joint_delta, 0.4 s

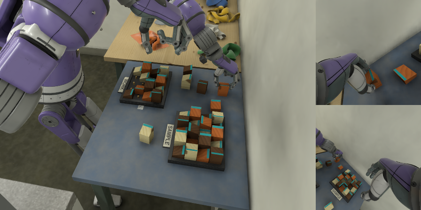R joints 152 86 -97 132 -87 92 -134, 335 -300 410, 1 0 -100, 100 0 1, 51, tips 15 14 124, 24 80 126, 6 80 125, -10 40 66. L joints 97 6 -119 60 -119 38 -114, 610 -28 48, 0 0 -100, -97 24 0, 37, tips 15 -20 124, 24 -73 126, 6 -72 125, -10 -40 66. Torso joints 515. Base. Camera 298 -804 730, 3 70 -71, 100 -5 -1

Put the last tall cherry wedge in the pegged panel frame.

R500500500500500500500499i500500500r500500499 L504501501506501507506481t503466489i498518496m499516495r500500497 B500500500
